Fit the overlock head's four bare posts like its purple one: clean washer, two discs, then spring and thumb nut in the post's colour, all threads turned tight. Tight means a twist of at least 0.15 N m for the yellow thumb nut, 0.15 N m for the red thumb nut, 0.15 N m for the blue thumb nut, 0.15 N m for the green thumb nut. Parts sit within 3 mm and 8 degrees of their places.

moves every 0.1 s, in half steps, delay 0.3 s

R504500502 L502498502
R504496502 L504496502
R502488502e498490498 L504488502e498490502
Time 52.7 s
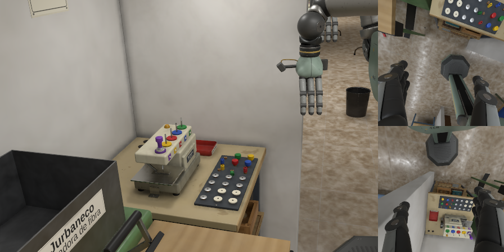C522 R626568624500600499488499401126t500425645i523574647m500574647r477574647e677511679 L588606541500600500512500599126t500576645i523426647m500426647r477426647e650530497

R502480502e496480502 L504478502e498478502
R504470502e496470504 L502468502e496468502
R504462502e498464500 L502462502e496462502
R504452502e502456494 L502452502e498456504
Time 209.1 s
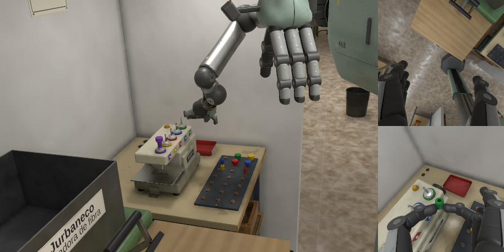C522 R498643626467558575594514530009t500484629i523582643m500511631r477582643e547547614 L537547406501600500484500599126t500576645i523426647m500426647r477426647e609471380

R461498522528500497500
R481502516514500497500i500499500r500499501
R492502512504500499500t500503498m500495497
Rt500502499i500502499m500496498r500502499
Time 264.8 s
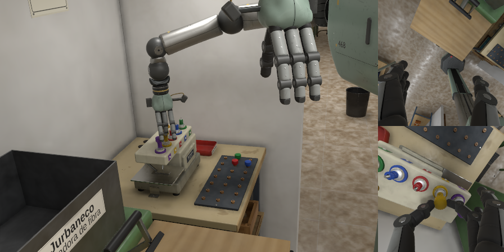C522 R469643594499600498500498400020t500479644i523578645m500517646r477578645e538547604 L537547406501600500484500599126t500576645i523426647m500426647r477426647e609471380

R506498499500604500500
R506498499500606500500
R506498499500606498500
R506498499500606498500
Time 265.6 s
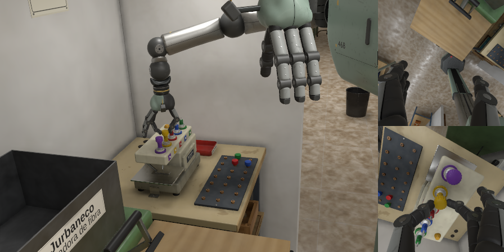C522 R469643595497600500400497504020t500479644i523578645m500517646r477578645e540552605 L537547406501600500484500599126t500576645i523426647m500426647r477426647e609471380

R506498497500578500500t500504499m500494498
R503498495500544500500t500499500m500501500
R503498495500490500500
R504498497500442500500t500499500
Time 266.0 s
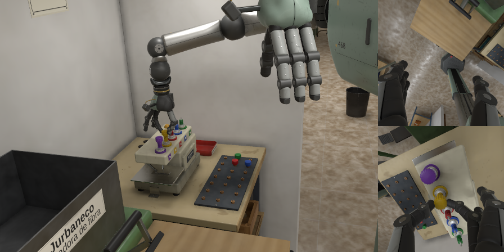C522 R469643595498600501431498572020t500479644i523578645m500517646r477578645e540553604 L537547406501600500484500599126t500576645i523426647m500426647r477426647e609472380

R504498497500412500500t500498500m500499500
R502498498500398500500t500496500i500502499m500502500r500502499
R502498498500396500500m500503499e493482495
R504496499500394500500t500498500
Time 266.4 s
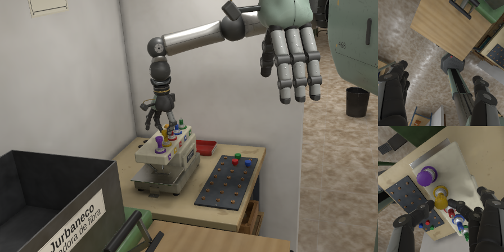C522 R469643595498600501419497559024t500478644i523578645m500520647r477578645e540553605 L537547406501600500484500599126t500576645i523426647m500426647r477426647e609472380

R504496499500394500500i500508496m500503500r500508496
R504498501500392500500i500515492r500515491
R502498502500392500500t500499500i500515491r500516490
R502496502500394500500i500513492r500515490
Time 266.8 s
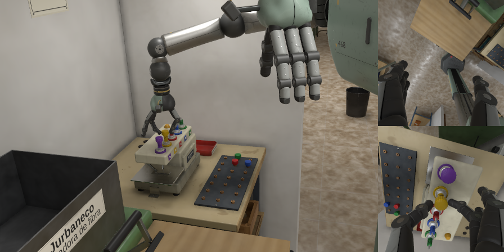C522 R469643594498600499401498485030t500475644i523580644m500523646r477579644e540549605 L537547406501600500484500599126t500576645i523426647m500426647r477426647e609471380

R504498499500394500500i500510492r500511492
R504498497500394500500i500507494e488482488
R502498500500392500500i500505496r500504497
R502494500500394500500
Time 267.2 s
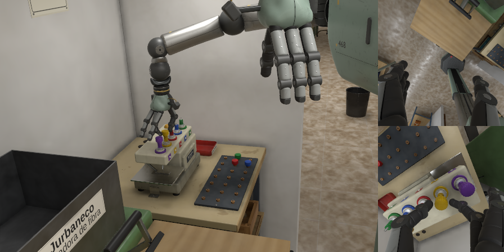C522 R469643595499600498443498418032t500474645i523596634m500524647r477597634e539547604 L537547406501600500484500599126t500576645i523426647m500426647r477426647e609471380

R504496499500394500500
R502498500500394500500
R502498500500394500500
R502496500500392500500
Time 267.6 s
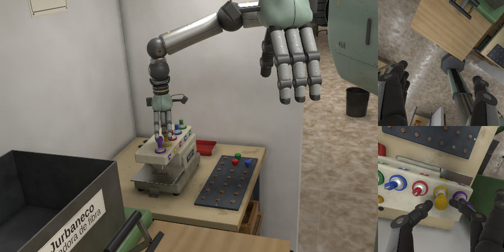C522 R469643595500600498520498402032t500474645i523603629m500524647r477602629e537543603 L537547406501600500484500599126t500576645i523426647m500426647r477426647e609471380

R504498499500394500500
R502498500500396500500e489482484
R504498499500394500500
R504496497500394500500
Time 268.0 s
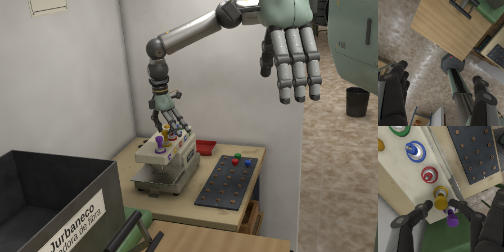C522 R469643595502600499585498447032t500474645i523603629m500524647r477602629e536540601 L537547406501600500484500599126t500576645i523426647m500426647r477426647e609471380

R502498500500394500500e492496491
R502498500500394500500e497506494
R504498501500394500500e500510500
R504498499500394500500t500501500m500498500
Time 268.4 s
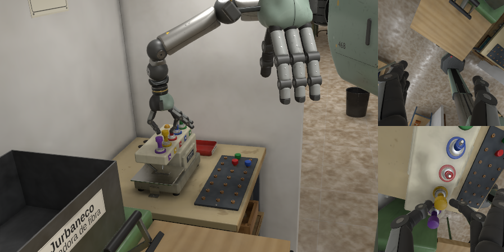C522 R469643595502600501597498524032t500474645i523603629m500524647r477602629e534537599 L537547406501600500484500599126t500576645i523426647m500426647r477426647e609472380

R504500499500392500500t500504500m500495500e498502498
R502496498500396500500
R504496499500416500500t500504500m500495500
R502496498500440500500t500499500m500495500
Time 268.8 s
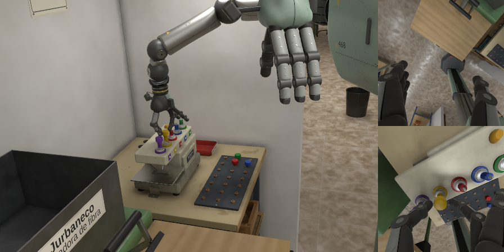C522 R469643595501600502550498587031t500474645i523603629m500524647r477602629e535537600 L537547406501600500484500599126t500576645i523426647m500426647r477426647e609471380

R502498500500470500500m500495500
R502498500500490500500t500501500m500499499
R504498499t500507498i500499501m500490496r500498501
Rt500513496i500495504m500482492r500495504
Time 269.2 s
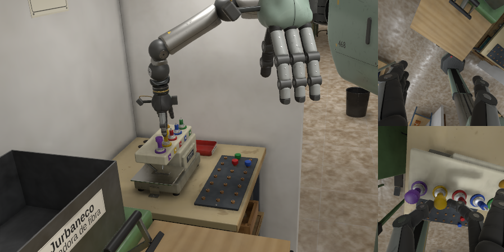C522 R469643595499600502496498600024t500477645i523603629m500519647r477602629e535535600 L537547406501600500484500599126t500576645i523426647m500426647r477426647e609471380

R502498500500506500500t500516494i500492506m500476489r500494505
R502496500500528500500t500515495i500493506m500477490r500494505
R504496497500556500500i500494505r500494505
R502498498500582502500i500493505r500493505
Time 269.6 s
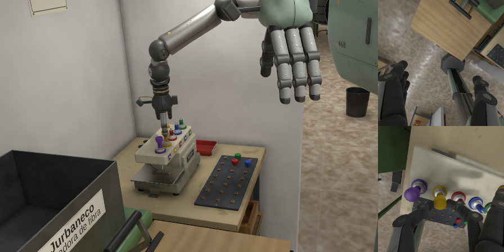C522 R469643595499600502495498600021t500478644i523600632m500517646r477599632e535535600 L537547406501600500484500599126t500576645i523426647m500426647r477426647e609471380

R502498498500600502500r500493504
R502498500500608500500r500493504
R502498500500610500500i500495503r500493504
R502498500500610502500i500494504r500493504
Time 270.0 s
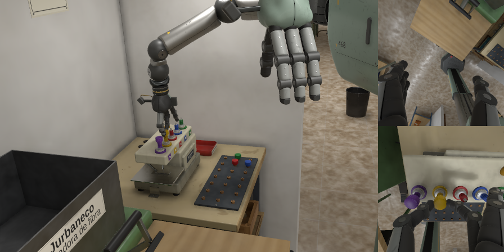C522 R469643595500600502541498591020t500479644i523592638m500516646r477592637e535538601 L537547406501600500484500599126t500576645i523426647m500426647r477426647e609471380

R502498500500610502500r500493504
R502498500500608500500i500496502r500493503
R502498500500608500500i500499500r500495502
R502498500500610500500
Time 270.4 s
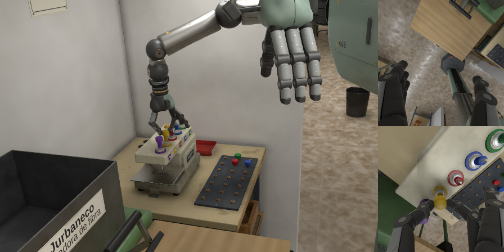C522 R469643595501600501595499531020t500479644i523586642m500517646r477584642e536543601 L537547405501600500484500599126t500576645i523426647m500426647r477426647e609471380

R502498502500610500500i500498501
R502498502500610502500e503504504
R504498501500610502500
R504498501500612500500e500506500
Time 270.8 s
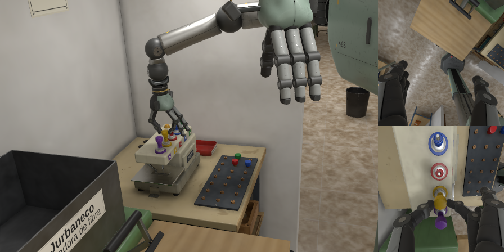C522 R469643594502600499588498452020t500479644i523583643m500517646r477578645e537547602 L537547406501600500484500599126t500576645i523426647m500426647r477426647e609471380

R504498501500610500500e498502498
R504498501500608500500
R504498501500610500500
R506498501500610500500e498504500
